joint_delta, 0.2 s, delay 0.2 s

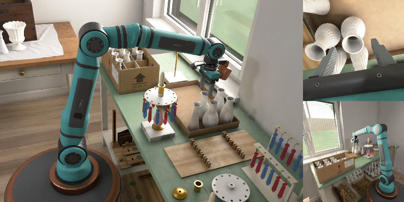R joints 18 8 93 0 79 -8, 704 -210 171, 0 0 -100, 18 98 0, 69. Base. Camera -269 -1169 962, 47 69 -55, 85 -53 6

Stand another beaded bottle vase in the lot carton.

R500503521500476500500
